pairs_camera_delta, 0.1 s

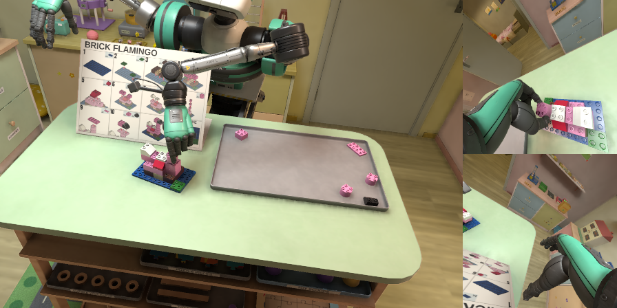R -481 -333 974, -7 77 63, -29 59 -75, 96, tips 15 -12 123, 21 106 124, 4 106 125, -13 107 122, -28 104 102. L -160 3 947, -7 77 63, -21 -63 75, 16, tips 16 -24 124, 15 -65 125, 7 -45 63, -10 -42 56, -22 -42 51. Base. Camera 1499, 7 -77 -63

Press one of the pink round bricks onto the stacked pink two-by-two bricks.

R: position x=+0 y=+1 z=+0 rotation rx=+0.2 ry=+0.0 rz=+0.0 thumb thumb_x=+0 thumb_y=+0 thumb_z=+0 | L: position x=+0 y=-1 z=+0 rotation rx=+0.1 ry=+0.1 rz=-0.1 grip=+2 thumb thumb_x=+0 thumb_y=+2 thumb_z=+0 index index_x=+0 index_y=-2 index_z=+0 middle middle_x=+0 middle_y=+0 middle_z=+0 ring ring_x=+0 ring_y=+0 ring_z=+0 little little_x=+1 little_y=+0 little_z=+0 | base forward=+0 left=+0 turn_left=+0.0
